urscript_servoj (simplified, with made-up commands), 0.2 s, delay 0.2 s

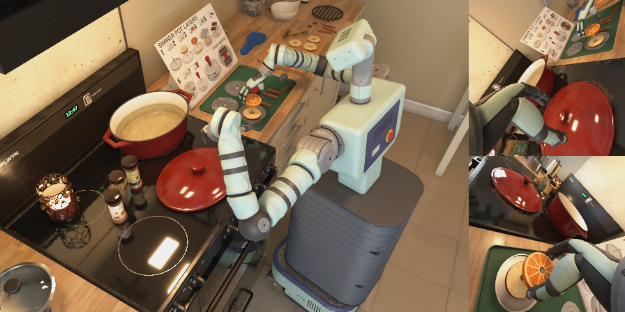R joints 75 31 -40 107 97 -103 50, 473 33 999, 0 0 -100, 50 87 0, 64, tips 13 2 105, 19 80 106, 5 79 105. L joints -6 78 63 125 142 -123 54, 324 419 1105, 0 0 -100, -96 28 0, 62, tips 13 -2 104, 20 -77 106, 5 -76 105. Torso joints 203. Base. Camera -320 1067 1996, 46 -53 -71, -75 -66 1
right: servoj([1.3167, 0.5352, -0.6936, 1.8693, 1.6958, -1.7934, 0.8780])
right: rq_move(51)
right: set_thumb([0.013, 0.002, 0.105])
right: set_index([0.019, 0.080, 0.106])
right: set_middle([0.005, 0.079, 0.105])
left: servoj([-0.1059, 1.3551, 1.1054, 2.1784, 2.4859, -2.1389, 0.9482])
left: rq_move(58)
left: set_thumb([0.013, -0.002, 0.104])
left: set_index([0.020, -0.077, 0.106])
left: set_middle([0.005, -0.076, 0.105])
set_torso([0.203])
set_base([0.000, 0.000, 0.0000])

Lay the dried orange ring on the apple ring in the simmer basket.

right: servoj([1.2492, 0.5187, -0.7146, 1.8738, 1.6155, -1.7503, 0.8354])
right: rq_move(98)
right: set_thumb([0.012, 0.010, 0.105])
right: set_middle([0.005, 0.071, 0.105])
left: set_thumb([0.013, -0.001, 0.105])
left: set_middle([0.005, -0.077, 0.105])
set_base([0.000, 0.000, -0.0002])
